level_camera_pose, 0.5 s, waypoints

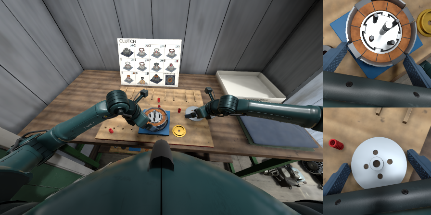R 188 468 377, -28 82 50, 87 1 49, 110. L -67 430 289, 33 90 27, 65 0 -76, 107. Base. Head 0 49. Camera 496, 0 75 66, 100 0 0
R547617344472582550587501549110 L483607322533590527565500424107 B500500500 E500500

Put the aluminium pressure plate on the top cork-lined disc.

R547615344471582549587501549096 L483605322533590527565500424110
